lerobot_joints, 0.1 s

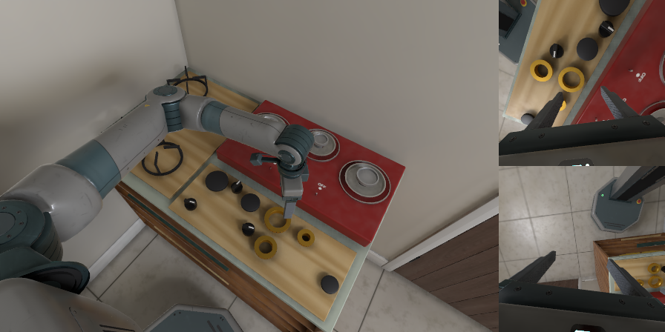R joints 91 75 -67 141 -71 105 -111, 360 -357 296, -1 0 -100, 0 100 0, 128. L joints 70 35 -76 109 74 -95 32, 576 150 108, 4 -2 -100, 62 79 1, 94. Torso joints 712. Base. Camera 256 -64 827, 36 43 -83, 77 -64 0
{"right_j1.pos": 90.5, "right_j2.pos": 74.9, "right_j3.pos": -66.8, "right_j4.pos": 141.0, "right_j5.pos": -71.0, "right_j6.pos": 104.6, "right_j7.pos": -111.5, "right_grip.pos": 100, "left_j1.pos": 70.5, "left_j2.pos": 35.4, "left_j3.pos": -75.7, "left_j4.pos": 108.8, "left_j5.pos": 73.8, "left_j6.pos": -95.3, "left_j7.pos": 32.2, "left_grip.pos": 73, "t1.pos": 712.5, "forward.pos": 0.0, "left.pos": 0.0, "turn_left.pos": 0.0}

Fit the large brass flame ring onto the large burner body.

{"right_j1.pos": 90.5, "right_j2.pos": 74.8, "right_j3.pos": -66.8, "right_j4.pos": 141.0, "right_j5.pos": -71.0, "right_j6.pos": 104.7, "right_j7.pos": -111.5, "right_grip.pos": 100, "left_j1.pos": 67.9, "left_j2.pos": 34.2, "left_j3.pos": -77.5, "left_j4.pos": 111.2, "left_j5.pos": 72.4, "left_j6.pos": -96.1, "left_j7.pos": 36.8, "left_grip.pos": 73, "t1.pos": 712.5, "forward.pos": 0.0, "left.pos": 0.0, "turn_left.pos": 0.0}
